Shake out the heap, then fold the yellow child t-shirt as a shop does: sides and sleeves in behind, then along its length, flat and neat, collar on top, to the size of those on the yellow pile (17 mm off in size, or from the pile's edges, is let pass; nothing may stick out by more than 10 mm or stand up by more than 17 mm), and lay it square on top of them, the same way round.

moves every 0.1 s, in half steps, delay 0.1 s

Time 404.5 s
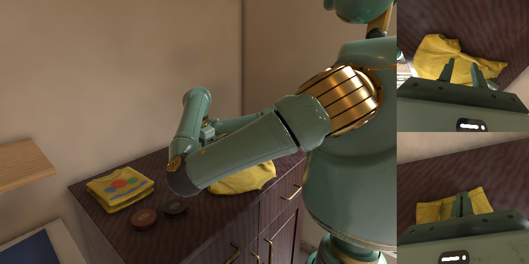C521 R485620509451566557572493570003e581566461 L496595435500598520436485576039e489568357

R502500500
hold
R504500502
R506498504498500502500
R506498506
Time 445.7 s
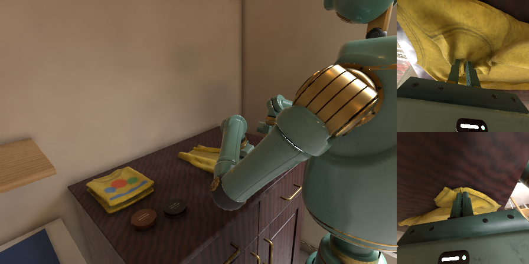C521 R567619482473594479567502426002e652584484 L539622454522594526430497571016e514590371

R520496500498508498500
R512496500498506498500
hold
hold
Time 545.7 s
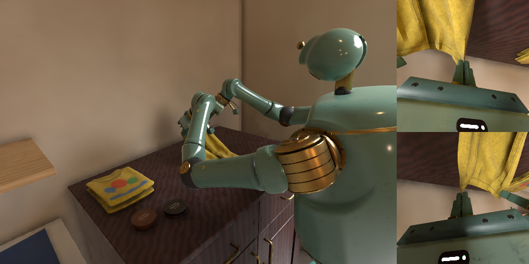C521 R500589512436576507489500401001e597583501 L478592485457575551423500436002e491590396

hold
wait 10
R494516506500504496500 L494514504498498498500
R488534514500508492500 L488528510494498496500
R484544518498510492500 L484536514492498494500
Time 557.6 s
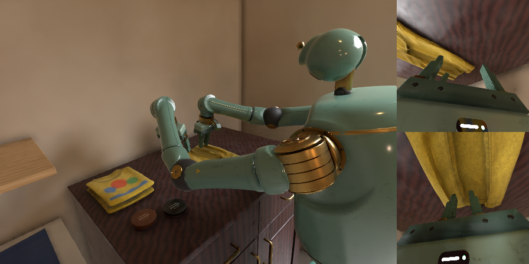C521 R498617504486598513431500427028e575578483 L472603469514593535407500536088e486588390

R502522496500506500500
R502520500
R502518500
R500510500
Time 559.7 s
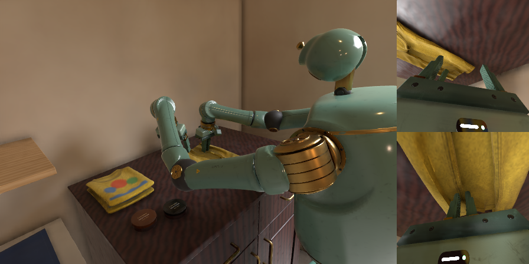C521 R500623505487598514428500431013e577582484 L472603469514593535407500536088e486588390

R500500498500500500497
R502500498
R502500500500500500497
R502498500
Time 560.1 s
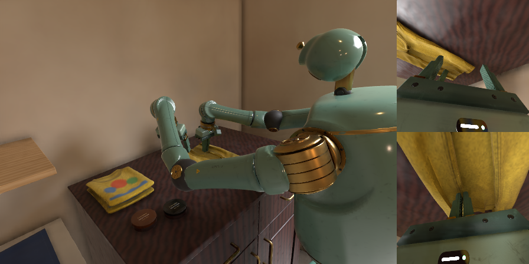C521 R500623505487598513428500431004e577582484 L472603469514593535407500536088e486588390

R502498500
hold
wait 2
R500492498504500498500
R500486498506500496500
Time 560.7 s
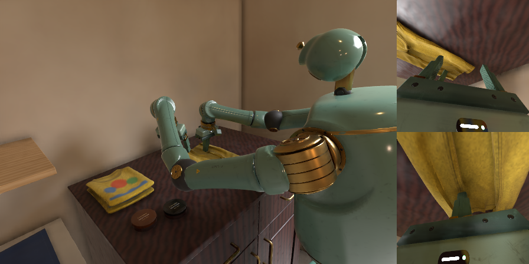C521 R500623505487598513428500431000e577582484 L472603469514593535407500536088e486588390

R500482496508500494500
R500482496506500494500
R500488498504500496500
R500494500
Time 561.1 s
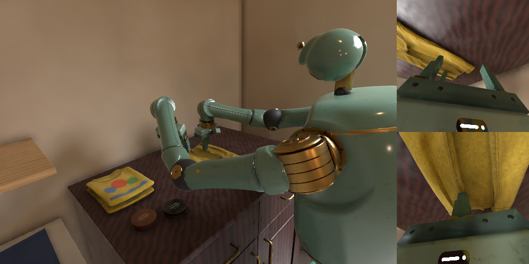C521 R500620505491598518428506431000e575580482 L472603469514593535407500536088e486588390

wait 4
R500498498
hold
hold
hold
R498500498502500498534
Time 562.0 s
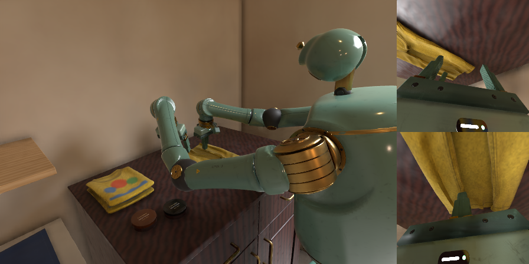C521 R500619505491598519428507431000e574579482 L472603469514593535407500536088e486588390

R496500496504500496500
R496498494506500494500
R498500494506500494500
R498506496
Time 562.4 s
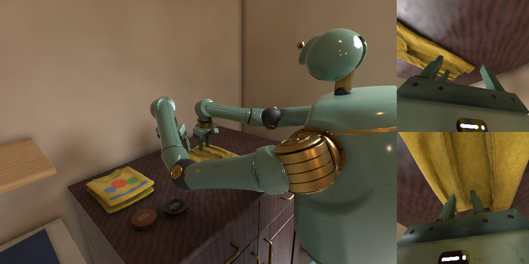C521 R499619504494598521428510431034e573578479 L472603469514593535407500536088e486588390

R498510498
R500512498
R500512498
hold
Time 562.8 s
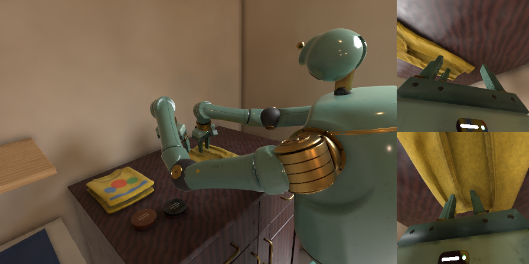C521 R498621504496597522428512431034e571577478 L472603469514593535407500536088e486588390

hold
hold
R504500502500500500497
R506500504
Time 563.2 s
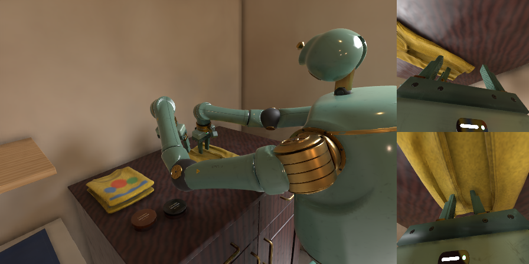C521 R498622504495597522428512431034e572578478 L472603469514593535407500536088e486588390

R506500504
R506500504500500500497
R506500504
R506500504500500500497
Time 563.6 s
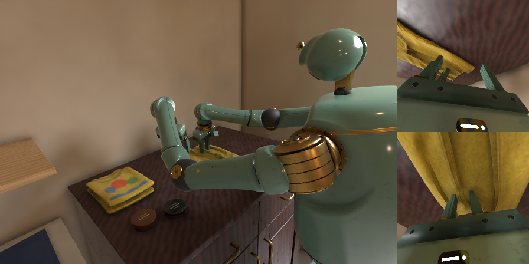C521 R499623505496597522428512431028e572579479 L472603469514593535407500536088e486588390

R506498504
R506498504500500500497
R506500504e508498512
R506500504500500500497e508498512
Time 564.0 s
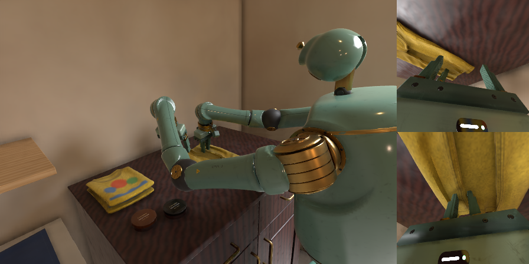C521 R500623506496597522428512431022e573579480 L472603469514593535407500536088e486588390

Re504500506
R502500500500500500497
hold
R502498500500500500497
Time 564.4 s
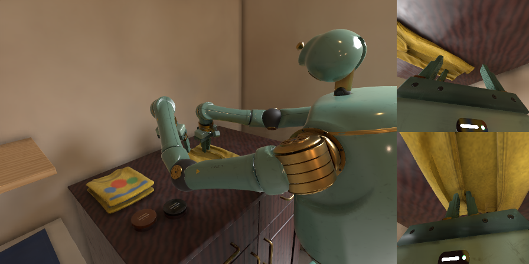C521 R501623506495597522428512431016e574579482 L472603469514593535407500536088e486588390

R502498500
R500498500500500500497
R500500498
R502500498500500500497
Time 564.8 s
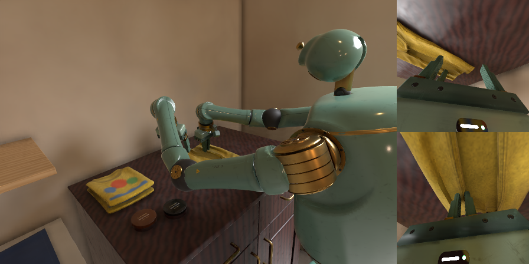C521 R501623506495597522428512431010e574579481 L472603469514593535407500536088e486588390

hold
R500498500500500500497
hold
hold
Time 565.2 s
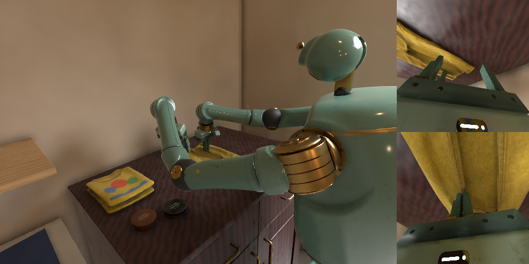C521 R501623506496597522428512431003e574579481 L472603469514593535407500536088e486588390

R500496498
R498490496
R496486494
R496486492
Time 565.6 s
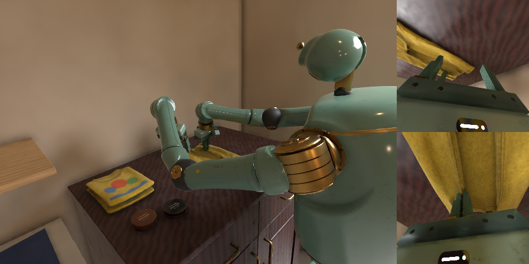C521 R501621506496597522428512431003e574579481 L472603469514593535407500536088e486588390

R492490490
R490494488502500498500
R488496488504500496500
R488498488
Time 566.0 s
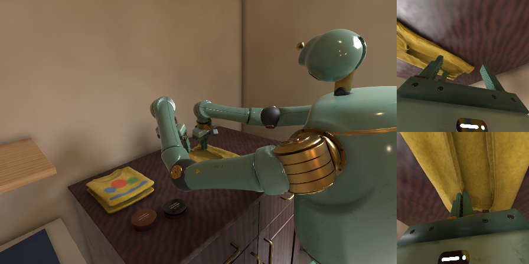C521 R499620504496597522428513431003e572577479 L472603469514593535407500536088e486588390

R494498492504500498500
R500498496502500500500
hold
hold
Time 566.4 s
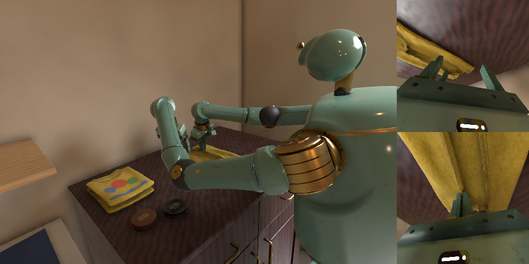C521 R497620502498597525429516432003e570575476 L472603469514593535407500536088e486588390

R494498494498500502500
R488498490496500504500
R486498486496500506500
R488500486494500506500
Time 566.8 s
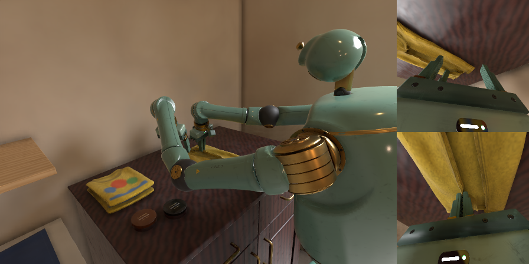C521 R496620501496597523428513431003e569574475 L472603469514593535407500536088e486588390

R490502488492500508500
R490502490490500510500
R492502490490500510500
R492502490490500510500
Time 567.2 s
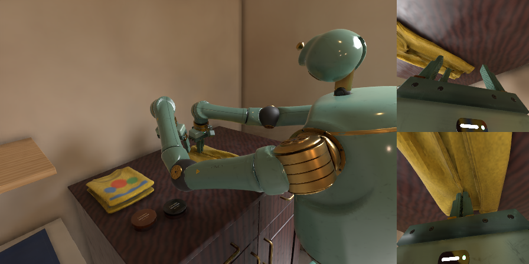C521 R493620499490598517428505431003e569575476 L472603469514593535407500536088e486588390

R496502494
hold
hold
R498500496498500502519
R494500492496500504500
